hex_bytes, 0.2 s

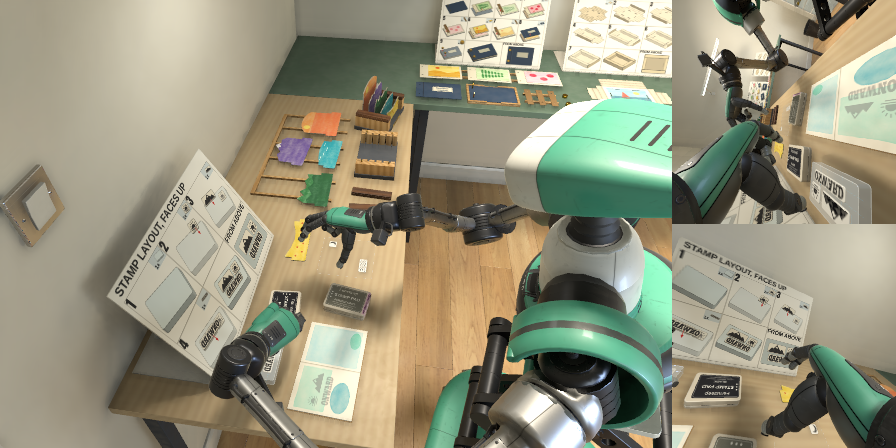R -32 757 702, -46 89 -8, -79 -37 49, 86, tips 15 -4 125, 24 97 125, 6 98 125, -10 40 66, -21 39 60. L -119 805 523, -23 79 57, -78 20 -59, 59, tips 15 3 124, 15 -97 125, 6 -43 74, -10 -40 66, -21 -39 59. Base. Camera 878, 0 70 72, 100 0 0

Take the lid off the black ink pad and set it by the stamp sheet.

8A47BA8E291C76D7011A88008008008008008008008008008008008008008008007E97E78358B77D59BE630800800800800800800800800800800800800800800800800800800
